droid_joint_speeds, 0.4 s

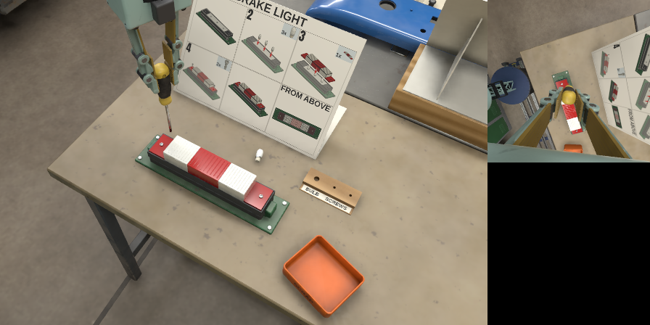R joints 6 30 105 0 45 109, 754 -69 250, 0 0 -100, 91 -42 -1, 31. Torso joints 148. Camera 286 -509 890, 49 26 -83, 51 -86 3

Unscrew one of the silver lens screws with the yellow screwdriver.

[-0.01, -0.08, 0.14, -0.01, -0.07, 1.54, 0.88, 0.000]
